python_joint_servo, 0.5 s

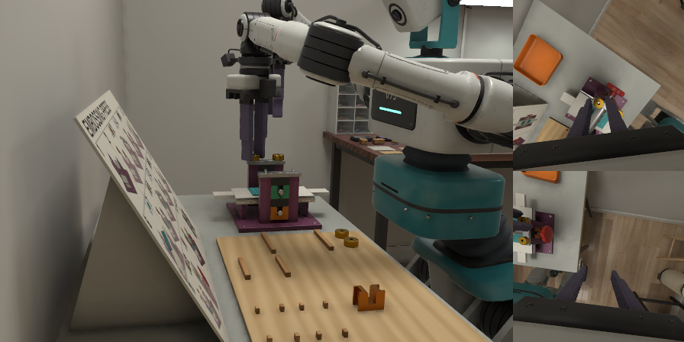R joints 153 70 -119 118 -57 108 -132, 314 -326 991, 0 0 -100, 1 -100 0, 60. L joints 106 -5 -84 74 -75 99 -147, 409 -95 924, 0 0 -100, -74 -67 0, 31. Torso joints 219. Base. Camera 602 976 1122, -18 -96 -21, -98 18 2
right.servo_j([2.665, 1.223, -2.070, 2.066, -0.999, 1.884, -2.306])
right.gripper.move(0.060)
left.servo_j([1.857, -0.085, -1.462, 1.296, -1.315, 1.721, -2.562])
left.gripper.move(0.031)
torso.move(0.219)
base.move(0.000, 0.000, 0.000)

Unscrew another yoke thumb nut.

left.servo_j([1.869, -0.093, -1.478, 1.283, -1.298, 1.717, -2.636])
left.gripper.move(0.000)
